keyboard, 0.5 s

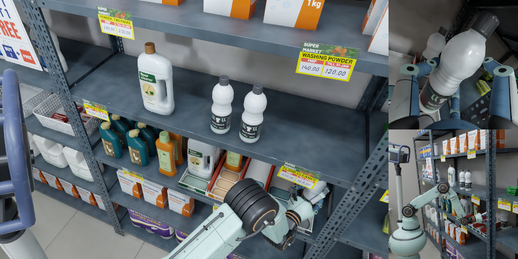R 456 898 610, 71 -3 70, 70 -4 -71, 76, tips 0 -36 148, 40 32 147, -41 32 147. Base. Camera 1071, 0 69 72, 100 0 0

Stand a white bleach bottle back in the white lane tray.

> d32 f30 w66 q1 x15
